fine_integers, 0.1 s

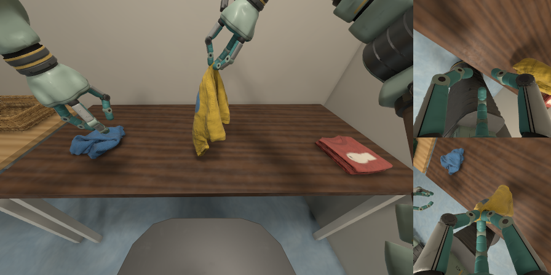R 567 -24 1194, 13 50 -86, 3 -87 -50, 1, tips 0 -12 145, 3 1 146, -8 3 144. L 420 287 1080, 20 -14 -97, 92 -32 24, 40, tips 0 28 147, 24 -14 147, -25 -14 147. Base. Head 0 40. Camera 111 1 1292, 76 0 -65, 0 -100 0
56691,-2385,119420,-26104,20,-1832,51,0,-1217,14492,331,130,14600,-846,318,14418,41974,28747,107966,23793,16680,1228,4044,0,2789,14662,2424,-1424,14681,-2480,-1435,14682,0,0,0,5,6994

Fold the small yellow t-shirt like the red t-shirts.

56683,-2399,119436,-26087,2,-1821,3765,0,1580,12547,-3161,-1882,10899,2417,-1433,11435,41974,28744,107967,23791,16683,1231,4062,0,2808,14722,2475,-1412,14692,-2541,-1416,14679,14,-25,0,3,6993
